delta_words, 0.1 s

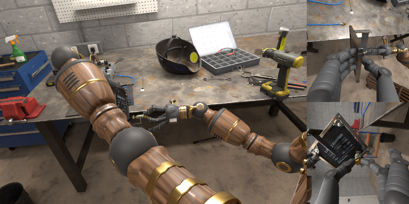R -81 531 654, -99 9 8, 10 98 15, 11, tips 0 -15 144, 23 81 144, 0 14 146, -23 79 145. L -200 367 621, 30 81 51, 95 -20 -23, 8, tips 0 15 145, 23 -8 146, 0 -10 147, -23 -8 146. Camera 596, -6 57 82, 99 10 0

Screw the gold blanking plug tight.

R right 2 tipaway 0 close 11t500515493i500500500m500478490r500499500 L up 4 near 2 tipaway 1 close 8t500475487i500517490m500512496r500508497
